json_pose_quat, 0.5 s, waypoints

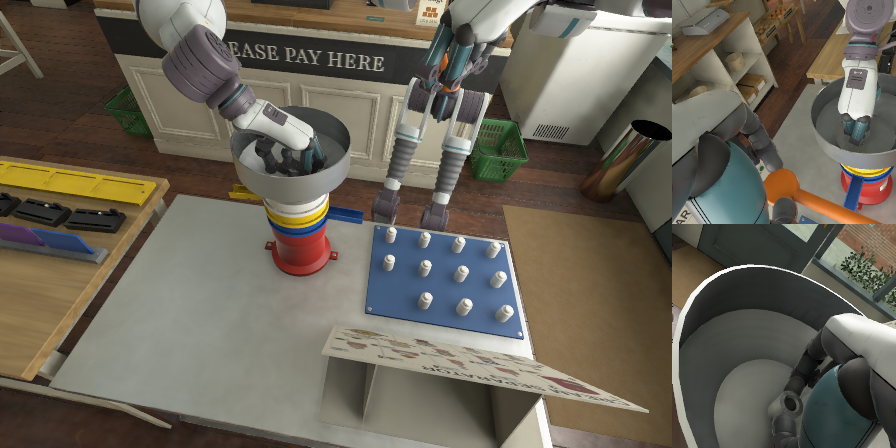R 582 -226 263, 0 4 -100, -20 98 4, 7, tips 25 40 133, 26 78 135, 8 56 79. L 535 12 483, -15 -15 -98, -86 51 5, 16, tips 25 -32 133, 26 -82 135, 9 -56 79. Camera 1017 26 712, -60 -22 -77, -37 93 3
{"right": {"position": [0.582, -0.226, 0.263], "rotation": [0.000, -0.101, 0.995, 0.018], "gripper": 0.007, "thumb": [0.025, 0.040, 0.133], "index": [0.026, 0.078, 0.135], "middle": [0.008, 0.056, 0.079]}, "left": {"position": [0.535, 0.012, 0.483], "rotation": [0.101, 0.494, -0.863, 0.029], "gripper": 0.016, "thumb": [0.025, -0.032, 0.133], "index": [0.026, -0.082, 0.135], "middle": [0.009, -0.056, 0.079]}}

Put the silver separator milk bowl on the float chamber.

{"right": {"rotation": [0.001, -0.101, 0.995, 0.015], "gripper": 0.010, "thumb": [0.025, 0.037, 0.133], "index": [0.026, 0.079, 0.135], "middle": [0.009, 0.056, 0.079]}, "left": {"rotation": [0.098, 0.490, -0.866, 0.030], "gripper": 0.000, "thumb": [0.025, -0.043, 0.129], "index": [0.028, -0.071, 0.130], "middle": [0.009, -0.055, 0.079]}}
